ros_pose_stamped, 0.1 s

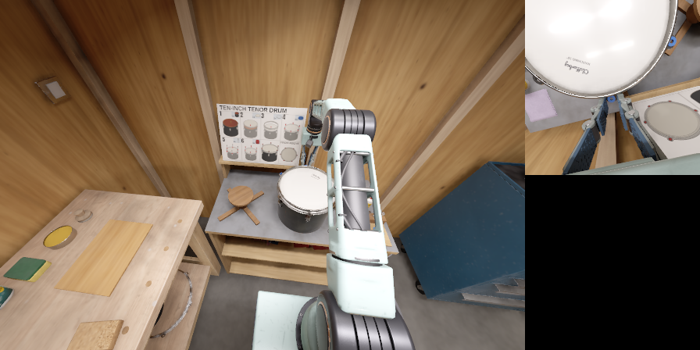R 691 -7 220, 0 -1 -100, 1 100 -1, 22. Base. Camera 1 144 808, 70 7 -71, 11 -99 0
pose: {position: {x: 0.6915, y: -0.0074, z: 0.2199}, orientation: {x: -0.006, y: -1.000, z: 0.003, w: 0.001}}
gripper: {position: 0.0219}
base: {forward: 0.0000, left: 0.0000, turn_left: 0.000}

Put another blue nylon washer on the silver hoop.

pose: {position: {x: 0.6915, y: -0.0074, z: 0.2289}, orientation: {x: -0.006, y: -1.000, z: 0.003, w: 0.001}}
